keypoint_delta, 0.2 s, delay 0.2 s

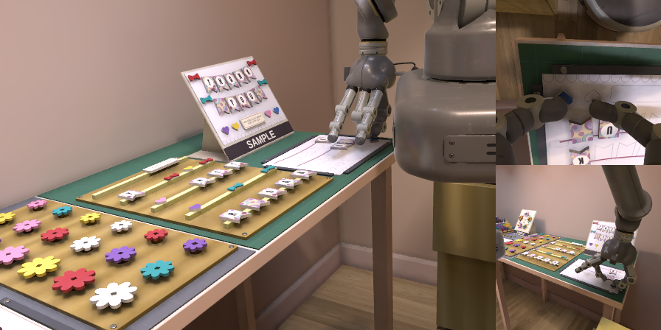R 245 307 1119, -8 99 -10, -58 -12 -80, 22, tips 0 -24 158, 30 125 157, 0 22 160, -30 124 157. Camera 321, -3 30 95, 100 9 0

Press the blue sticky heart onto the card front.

R496511491501500502496498495t500500500i500500500m500500500r500500500
